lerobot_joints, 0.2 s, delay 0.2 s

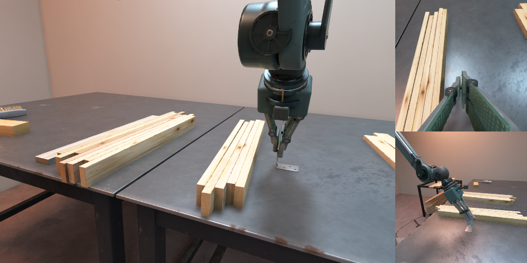R joints 5 45 139 5 58 171, 1064 -68 69, 53 3 -85, 5 -100 0, 2. Torso joints 171. Camera 360 -123 290, 89 37 -28, 40 -92 3
{"j1.pos": 5.0, "j2.pos": 44.9, "j3.pos": 139.1, "j4.pos": 4.9, "j5.pos": 58.4, "j6.pos": 170.7, "grip.pos": 1, "t1.pos": 171.5}

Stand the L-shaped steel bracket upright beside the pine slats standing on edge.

{"j1.pos": 4.8, "j2.pos": 44.4, "j3.pos": 138.1, "j4.pos": 4.8, "j5.pos": 58.4, "j6.pos": 171.0, "grip.pos": 0, "t1.pos": 171.5}
